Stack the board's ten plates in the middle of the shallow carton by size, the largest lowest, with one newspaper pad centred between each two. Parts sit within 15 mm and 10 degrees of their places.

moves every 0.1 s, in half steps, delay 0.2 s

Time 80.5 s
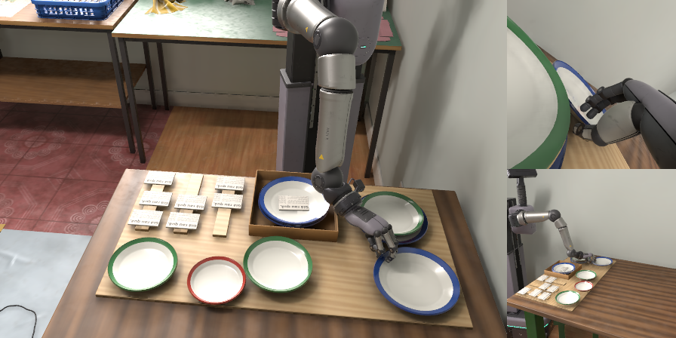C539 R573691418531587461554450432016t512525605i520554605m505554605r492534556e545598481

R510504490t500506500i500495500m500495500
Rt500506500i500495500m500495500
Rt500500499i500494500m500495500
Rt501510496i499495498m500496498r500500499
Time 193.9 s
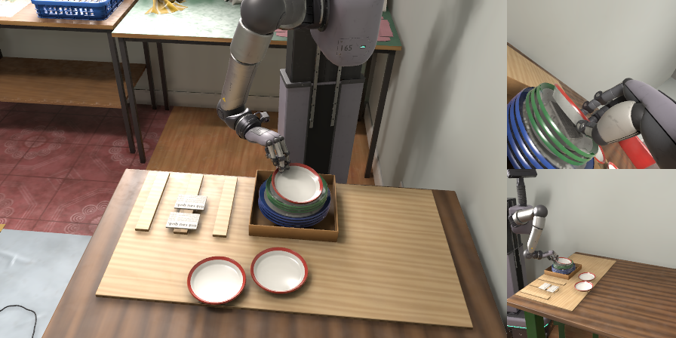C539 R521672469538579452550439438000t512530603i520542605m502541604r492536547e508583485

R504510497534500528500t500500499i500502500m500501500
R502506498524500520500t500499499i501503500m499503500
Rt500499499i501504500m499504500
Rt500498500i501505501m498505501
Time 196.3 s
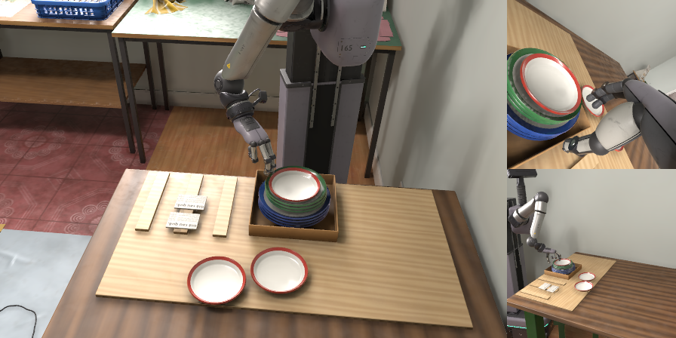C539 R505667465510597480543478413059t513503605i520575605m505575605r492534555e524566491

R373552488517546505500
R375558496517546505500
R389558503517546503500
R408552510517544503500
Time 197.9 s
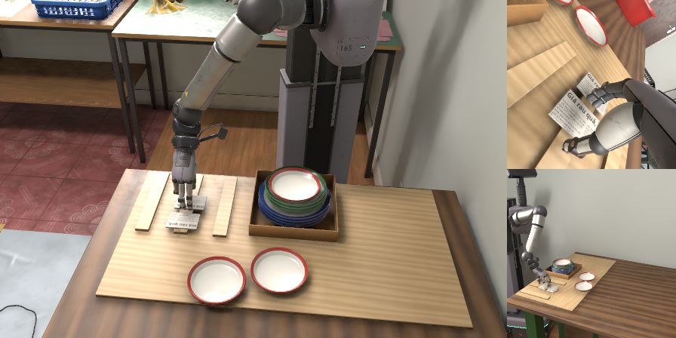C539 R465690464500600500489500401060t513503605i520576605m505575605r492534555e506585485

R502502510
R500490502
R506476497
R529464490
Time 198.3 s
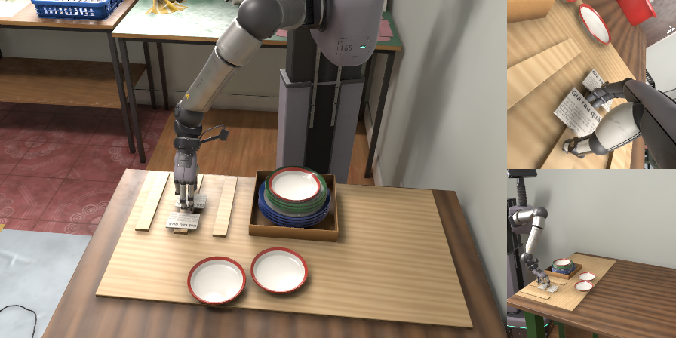C539 R466691465500600499489499401060t513503605i520576605m505576605r492534555e506587484

R551460488
R549470491
hold
hold
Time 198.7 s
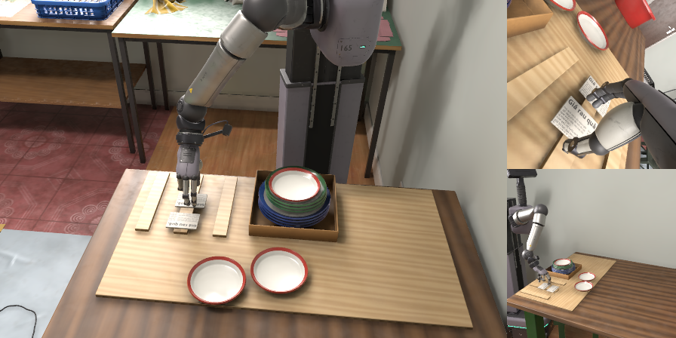C539 R469686464500600500489500401060t513503605i520576605m505575605r492534555e510582485

hold
hold
R502522500500498500500
R500540500
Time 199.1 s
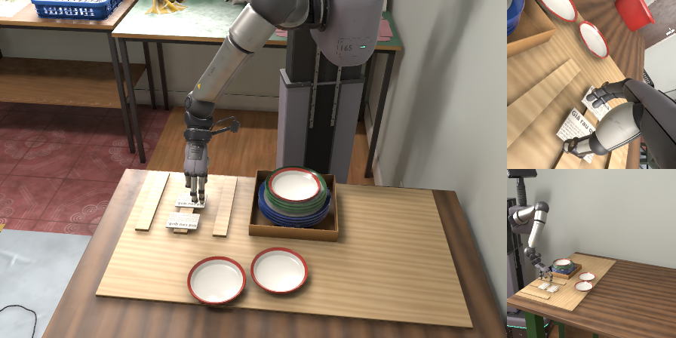C539 R472684464500600500489500401060t513503605i520576605m505575605r492534555e513580485

R498550502
R494544503500498500500t500504500i500496500m500496500
R496530503t500505500m500495500
Ri500496500m500495500
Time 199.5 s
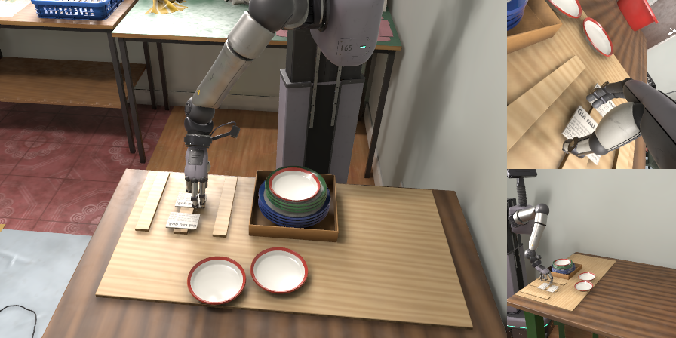C539 R472689464500600500490500400060t513503605i520576605m505575605r492534555e512584484

R500506500500500500500t500504500i500495500m500495500
R502502500t500504500i500495500m500496500
Rt500504500i500496500
Rt500503500i500499500m500499500
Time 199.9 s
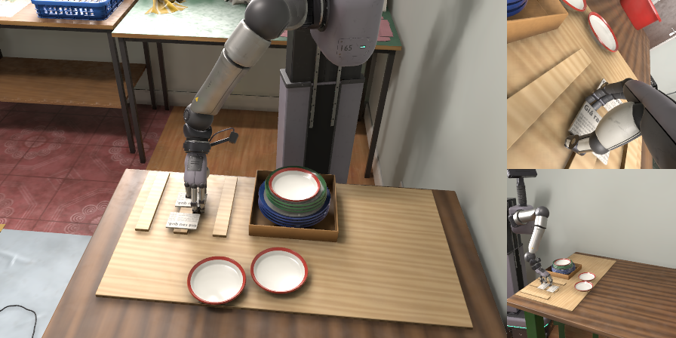C539 R472693464500600500491500400050t513508605i520571605m505570605r492534555e510587483

Rr500500498
Rt500504500m500498500
R502496500i500499500r500500498
R500488500r500500498
R500472500
R500454502
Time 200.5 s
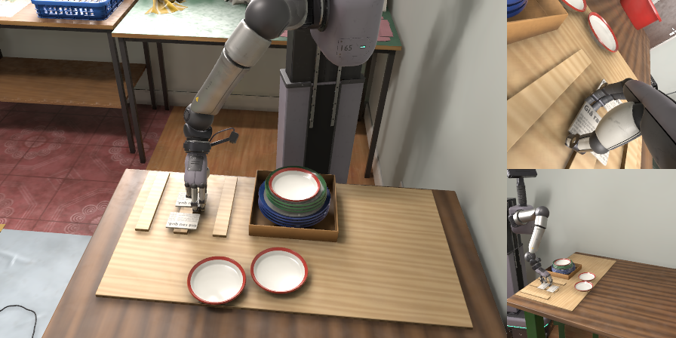C539 R472692464500600500491500400047t513509605i520569605m505569606r492534553e510587483

R508442500500500498500
R524440499498500492500
R546436497500500488500
R572432494499500486500
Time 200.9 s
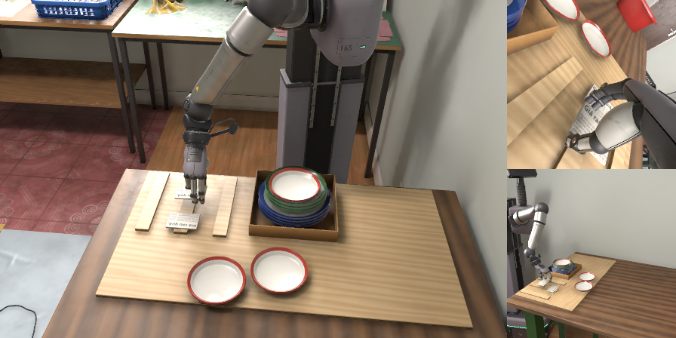C539 R472684464500600500491500400047t513509605i520569605m505569606r492534552e512581485

R595428494499502484500e565426532
R613434492499502484500
R621444493499502484500
R626454490499500484500
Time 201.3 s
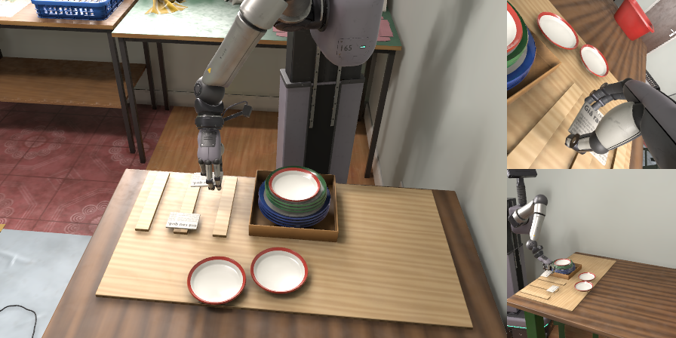C539 R485673463509600499490500400047t513509605i520569605m505569606r492534552e518569489

R629464491499500486500
R633474491
R635484490499500494500
R637494490e577480538
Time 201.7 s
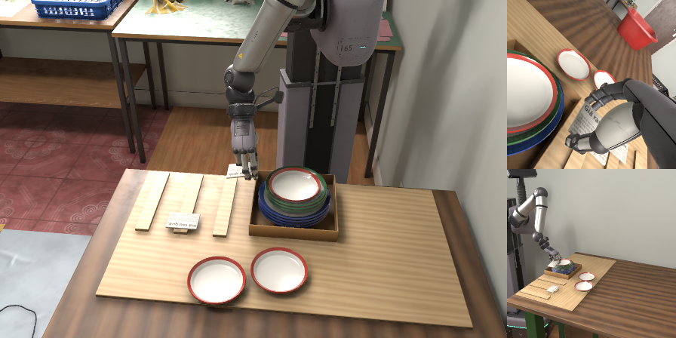C539 R506665461517598498490500401047t513509605i520569605m505569606r492534552e531560496

R623506493e551486531
R597516496e530494517
R565520498e515502505
hold
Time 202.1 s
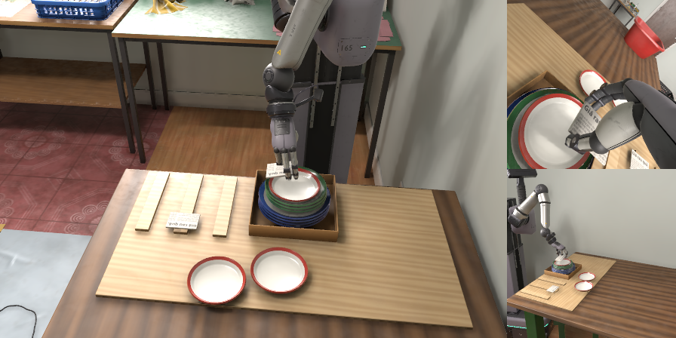C539 R528664459519598498490500401047t513509605i520569605m505569606r492534552e545556502

R514508499
hold
hold
hold
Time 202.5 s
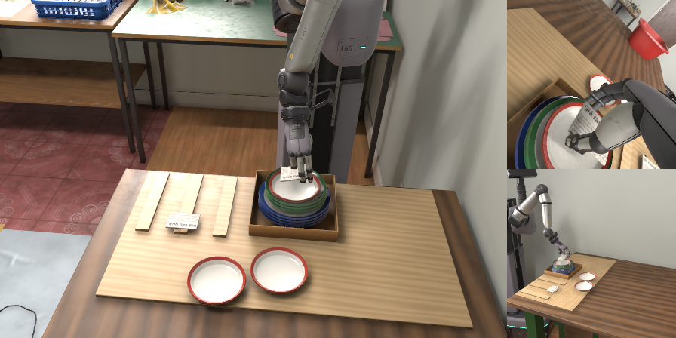C539 R534666459519598498490500401047t513509605i520569605m505569606r492534552e547556503

R500524500e492516479
R500546500e487532462
R500556500
R500550500t500503500
R500532500t500501500m500499500
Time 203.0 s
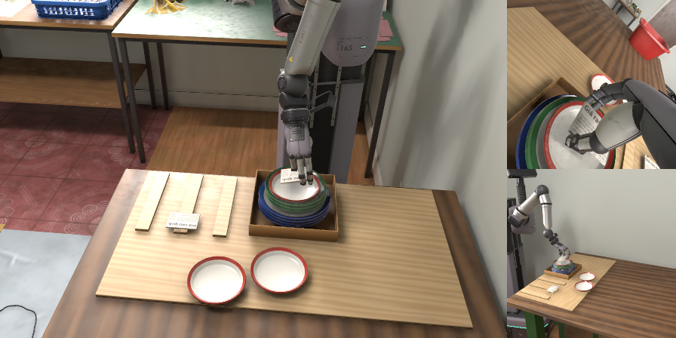C539 R534668459519598498490500401047t513509605i520569605m505569606r492534552e546558500

R502518500t500499500i500501500m500501500
Rt500498500i500503500m500502500
Rt500497500m500503500
Rt500498500
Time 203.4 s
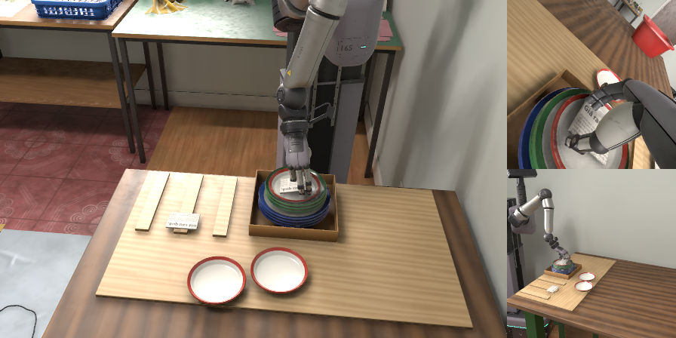C539 R534675459519598498490500401048t513508605i520569605m505569606r492534552e546563496

R500502502t500499500i500502500m500502500r500500501
Ri500501500r500500502
Rr500500503
hold
R500500500
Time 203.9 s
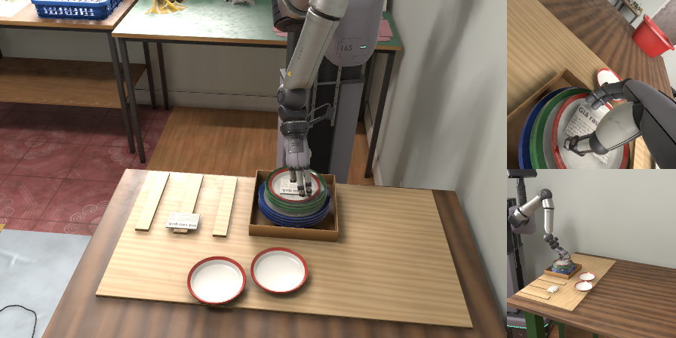C539 R534675459519598498490500401054t513506605i520572605m505572606r492534553e546563495

R500486500
R500470498t500504500i500496500m500496500r500500501
R491464487494490503500t500512500i500489500m500488500
R483466473489476506500i500489500m500488500
R466474450485468509500t500511500i500488500m500487500
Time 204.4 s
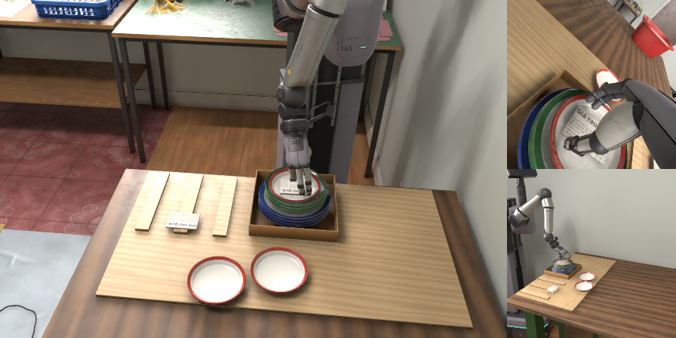C539 R534673459519598498490500401053t513506605i520572606m505572606r492534555e545561497

R454478431483464509500t500510500i500494500m500494500
R446486421483464507500t500504500i500494500m500494500
R443496417481462506500t500504500i500496500
R441510418481464506500t500502499i500497499m500497499r500500499
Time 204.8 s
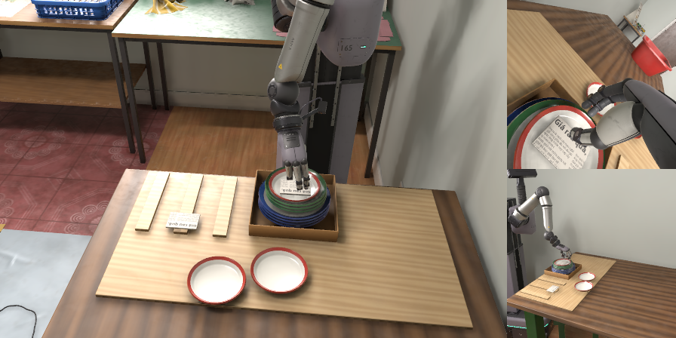C539 R529668452516599493505493400025t513520605i520558606m505557606r492534556e539559497

R441522418481464506500t500504499i500497499m500497499r500500498e435558458
R444536421480464504500t500501500m500499500r500499500e440572455
R447546425480464504500t500502500i500498500m500499500r500500499
R450560432480464502500r500500498
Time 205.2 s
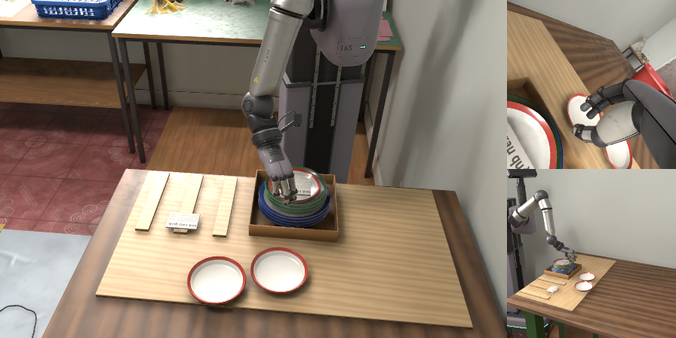C539 R519668437514598486527483405017t513524604i520554605m505553605r492534555e526565492

R454568440480464500500t500501500i500501501m500501500r500500501
R465566454480464500500
R474554468482466499500t500499500r500500502
R486534482485476499500
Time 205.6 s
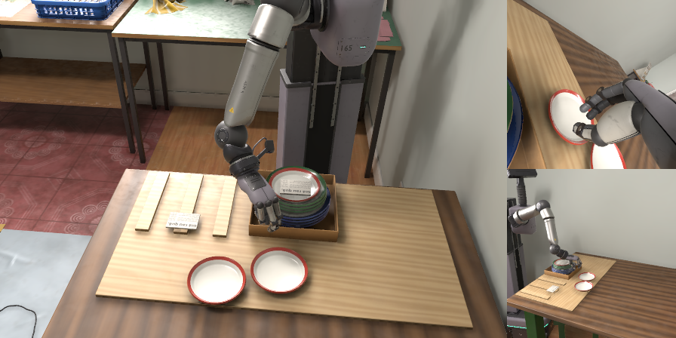C539 R511677425517596479546473415014t513526604i520552605m505553605r492534554e516580484

hold
hold
hold
hold
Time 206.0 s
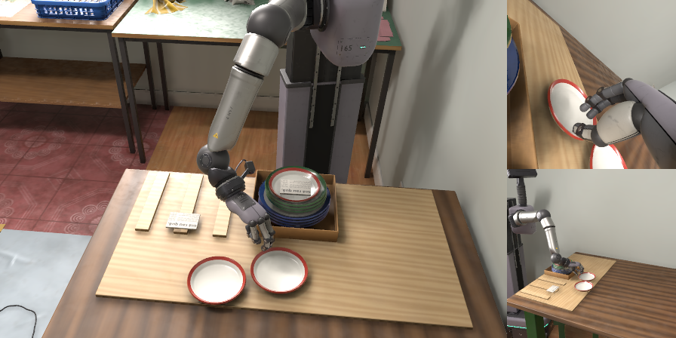C539 R507683420521594474559466426016t513525604i520554606m505554605r492534556e511592482

R500524502
R500542502
R502550502
R504542499
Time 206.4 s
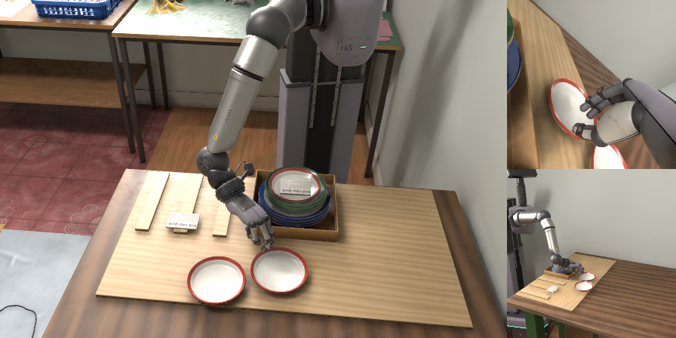C539 R507685421522594473559466427016t513525604i520554606m505554605r492534556e511593482

R507528495
R509518492t500504500i500494500m500496500
R510510490t500505500m500495500
R511506492i500493499m500495500
